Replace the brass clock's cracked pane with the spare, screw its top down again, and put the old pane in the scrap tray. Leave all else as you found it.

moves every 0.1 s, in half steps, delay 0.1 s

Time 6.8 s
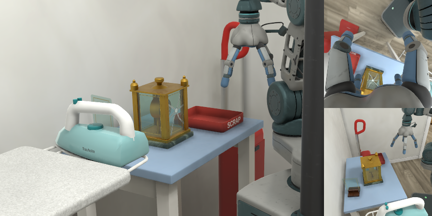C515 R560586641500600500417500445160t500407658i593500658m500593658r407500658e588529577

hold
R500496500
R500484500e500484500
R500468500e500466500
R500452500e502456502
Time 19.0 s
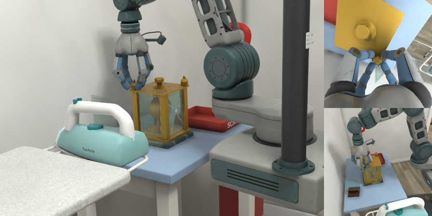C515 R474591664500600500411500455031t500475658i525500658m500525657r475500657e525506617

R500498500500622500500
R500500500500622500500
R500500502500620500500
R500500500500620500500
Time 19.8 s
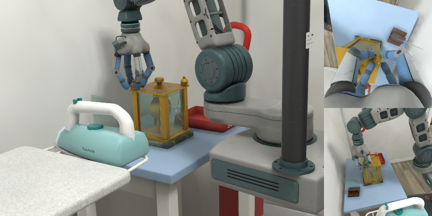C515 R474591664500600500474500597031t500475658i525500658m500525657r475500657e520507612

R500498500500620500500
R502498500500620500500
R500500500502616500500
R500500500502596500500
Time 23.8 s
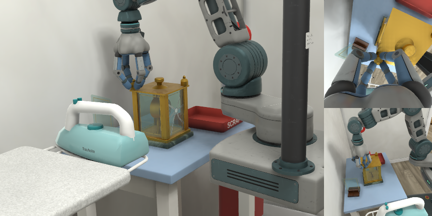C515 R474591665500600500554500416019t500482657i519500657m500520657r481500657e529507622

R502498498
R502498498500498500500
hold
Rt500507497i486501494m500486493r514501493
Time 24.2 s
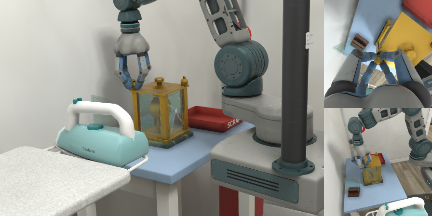C515 R474591665500600500562500422019t500482657i519500657m500520657r481500657e529507622

R502498498500506500500t500503499i495500498m500495498r505500498
R502498498500512500500t500499500i501500500m500501500r499500500
R502498498500526500500t500497500i503500500m500503500r497500500
R502498498500546500500t500496500i504500500m500504500r496500500
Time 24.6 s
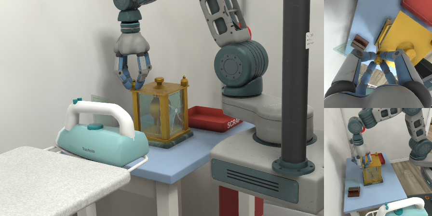C515 R474591664500600501558500418022t500480657i521500658m500521658r480500658e529507622

R500500500500578500500t500497499i503500499
R500500500500604500500
R500500500500618500500t500499500i502500500r498500500
R500500500500620500500i501500500
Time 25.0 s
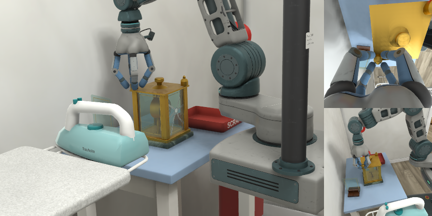C515 R474591664500600500501500400029t500476656i524500657m500525657r476500658e528507621

R500500500500622500500t500499501
R500500500500622500500
R500500500500620498500e483500482
R500500500500620498500
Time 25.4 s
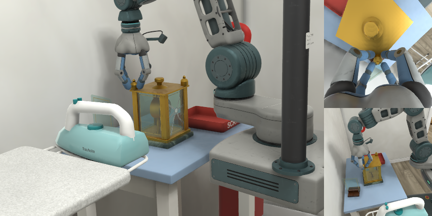C515 R474591664499600500423500437030t500475657i525500657m500525657r475500658e526506618

R500500500502620498500
R500500500502622500500
R500500500500622500500
R500500500500620500500
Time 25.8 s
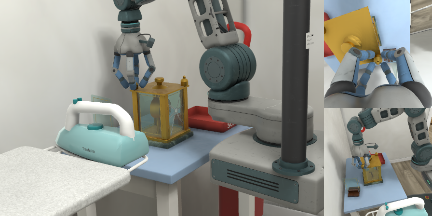C515 R474591664500600500402500520030t500475657i525500657m500525657r475500658e523507615

R500500502500620500500
R500498500502620500500
R500498500502620500500
R500500500500622500500
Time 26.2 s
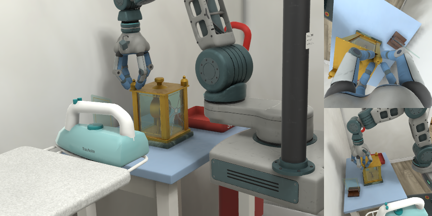C515 R474591664500600500453500588030t500475657i525500657m500525657r475500658e520507612

R500500500500622500500
R500500500500620500500
R500500498500620500500
R500500500500616500500
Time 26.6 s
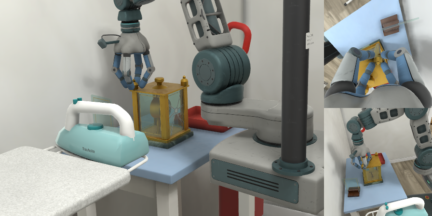C515 R474591664500600500539500592030t500475657i525500657m500525657r475500658e518507610

R500500500502596500500
R500500500502568500500
R500500500500536500500
hold
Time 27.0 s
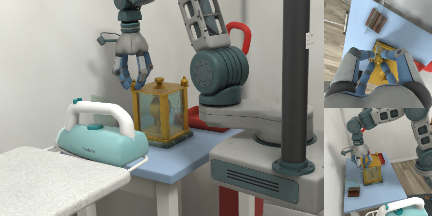C515 R474591664500600500585500553030t500475657i525500657m500525657r475500658e517508609

hold
hold
R500500500500496500500t500505500i495500500m500495500r505500500
R500500500500492500500
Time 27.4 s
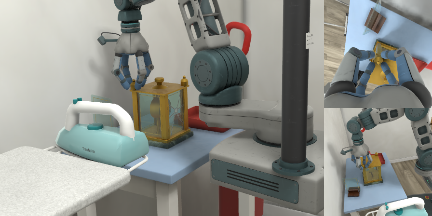C515 R474591664500600500586500551030t500475657i525500657m500525657r475500658e516508609

R500500500500490500500t500505500i495500500m500495500r505500500
R500500500500490500500t500505500i495500500m500499500r505500500
R500500500500486500500t500501500i499500500m500498500r501500500
R500500500500480500500t500504497i492500496m500491496r508500496
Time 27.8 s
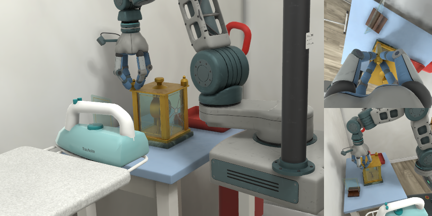C515 R474591664500600500582500557022t500481658i521500658m500522658r480500658e517508609

R502500500500462500500t500509495i485500492m500484492r514500492
R500498500500440500500t500512494i481500490m500480490r519500490
R500498500500416500500
R500496500500396500500r517500491
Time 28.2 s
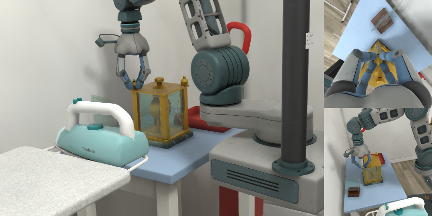C515 R474591664500600500558500581019t500482657i519500657m500520657r481500657e517508610

R500496500500386500500i483500491m500482491
R500496500498384500500
R500496500498384500500
R500496500498382500500
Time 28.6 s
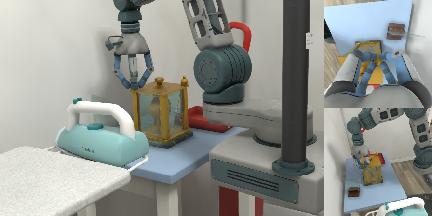C515 R474591664500600500480500598018t500482657i519500657m500519657r481500657e519507611

R500496500500382502500
R500496500500384502500
R498496500500384500500
R498496498498384500500
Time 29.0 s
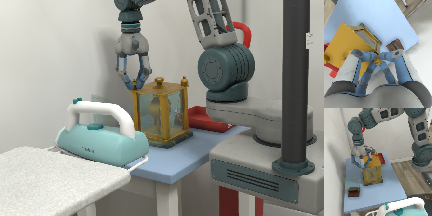C515 R474591664500600500413499549018t500482657i519500657m500519657r481500657e522506614

R498496498498384500500e505500507
R498496498500384500500
R498496498500384500500
R498496498500382500500
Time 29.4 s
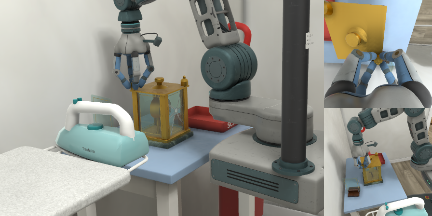C515 R474591664500600500406500467018t500482657i519500657m500519657r481500657e524507616

R498496498500382500500
R500496498500384500500
R500496498498384500500
R500496498498384500500
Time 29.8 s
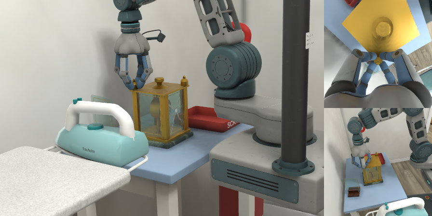C515 R474591665500600500463500407018t500482657i519500657m500519657r481500657e526507618

R499496496498384500500
R500496498500388500500
R502496498500408500500
R502496498500434500500
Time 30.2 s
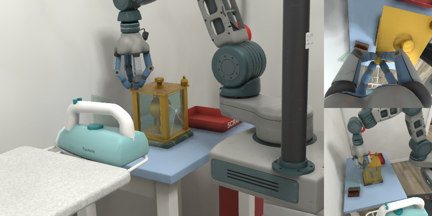C515 R474591665500600500542500409018t500482657i519500657m500519657r481500657e528507621

R502496498498464500500
hold
R502496498500498500500
hold
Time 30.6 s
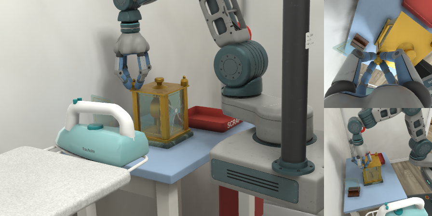C515 R474591664500600500562500422018t500482657i519500657m500519657r481500657e529507622

hold
R502496498500506500500t500508496i487500493m500486493r513500493
R502496498500512500500t500503499i495500498m500495498r504500498
R502496498500526500500t500499500i501500500m500501500r499500500
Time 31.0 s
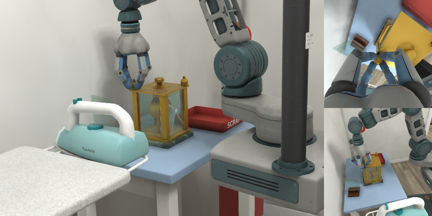C515 R474591664500600500561500420019t500482657i519500657m500519657r481500657e529507622

R502496498500546500500t500497500i503500500m500503500r497500500
R502498498500578500500t500496500i504500500m500504500r496500500
R502500500500604500500
R500500502500618498500
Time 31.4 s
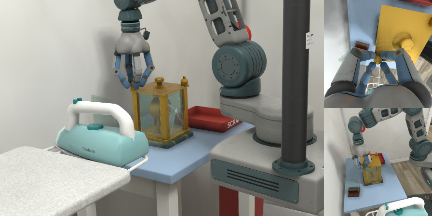C515 R474591664500600500522500402027t500477657i523500658m500523658r477500657e529507621

R500500502500622498500
R500500500500622500500t500499500i501500500r499500500
R500500500502620500500
R500500500502620500500t500499500
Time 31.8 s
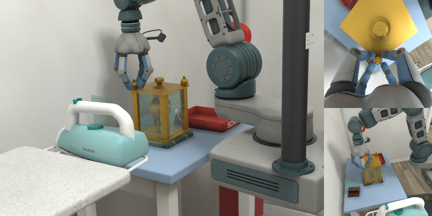C515 R474591664500600500439500421029t500476657i524500658m500524658r476500657e527507619

R500500498500620500500t500499500
R500500500500622500500
R500500500500622498500
R498500500500620498500
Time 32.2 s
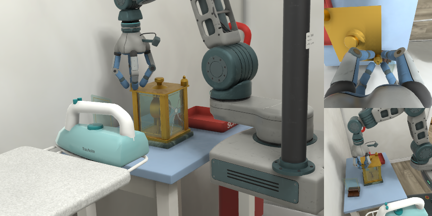C515 R474591664500600500400500498030t500475657i525500658m500524658r476500657e524506616

R500500500500620500500
R502500500502620500500
R500500500502620500500
R498500500500622500500
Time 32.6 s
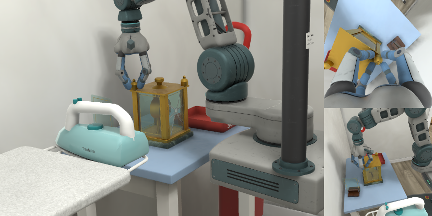C515 R474591664500600500435500576030t500475657i525500658m500524658r476500657e521507613

R500498500500622500500
R502498500500620500500
R500500500502620500500
R500500500502620500500
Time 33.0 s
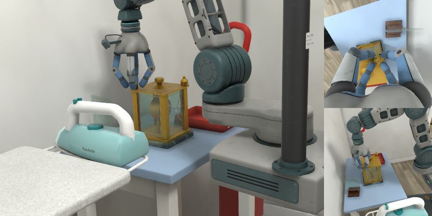C515 R474591664500600500517500599030t500475657i525500658m500524658r476500657e519507611

R500500500500616500500
R500500500500596500500
R500500500500568500500
R500500500500536500500
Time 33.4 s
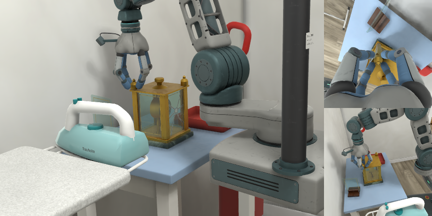C515 R474591664500600500580500559030t500475657i525500658m500524658r476500657e517508609

hold
hold
hold
R500500500502496500500t500505500i494500500m500494500r505500500
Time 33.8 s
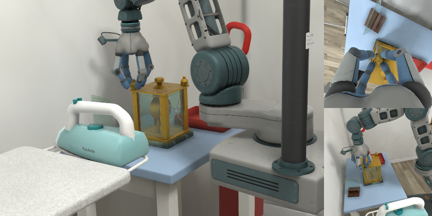C515 R474591664500600500586500551030t500475657i525500658m500524658r476500657e517508609

R500500500500492500500
R500500500500490500500t500505500i494500500m500494500r505500500
R500500500500490500500t500505500i499500499m500499499r505500500
R500500500500488500500t500502499i495500498m500495498r503500499
